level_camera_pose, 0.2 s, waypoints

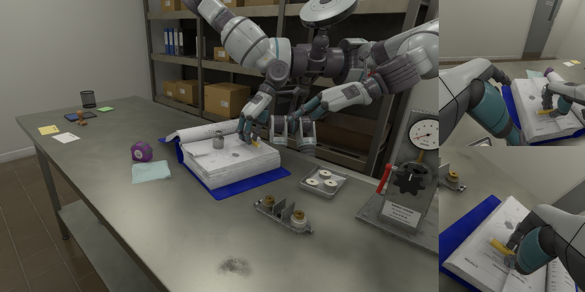R 122 375 908, -5 100 6, -79 0 -61, 9, tips 21 43 153, 29 74 155, 6 72 155. L 275 251 776, -43 73 53, 81 5 59, 84, tips 22 14 152, 30 -130 154, 8 -50 80. Camera 477, 0 41 91, 100 -1 0
R531594477495600506421500439009t500500500i500500500m500500500 L569563444457573553581505559084t500500500i500500500m500500500

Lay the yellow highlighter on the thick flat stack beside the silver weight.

R531595477496600507420501440000t501516495i500492497m501493498 L569563444457573553581505559083t500499500
